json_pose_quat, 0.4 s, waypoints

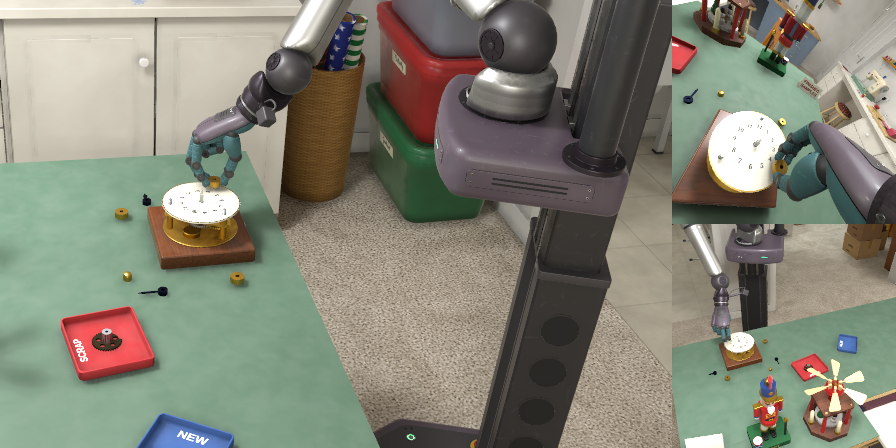R 516 -58 98, 0 1 -100, 100 8 0, 14, tips 13 31 124, 23 58 125, 6 60 124, -10 42 56, -22 41 51. Base. Camera 260 1416 977, 2 -84 -54, -99 -9 11
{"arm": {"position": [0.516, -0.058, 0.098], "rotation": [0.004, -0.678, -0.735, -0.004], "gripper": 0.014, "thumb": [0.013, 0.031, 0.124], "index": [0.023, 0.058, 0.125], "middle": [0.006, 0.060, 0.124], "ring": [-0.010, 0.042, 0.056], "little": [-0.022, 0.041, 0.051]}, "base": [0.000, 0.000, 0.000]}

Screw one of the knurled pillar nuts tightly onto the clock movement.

{"arm": {"position": [0.518, -0.057, 0.099], "rotation": [-0.003, -0.953, -0.303, 0.001], "gripper": 0.000, "thumb": [0.018, 0.053, 0.117], "index": [0.022, 0.050, 0.121], "middle": [0.006, 0.054, 0.121], "little": [-0.021, 0.041, 0.051]}}
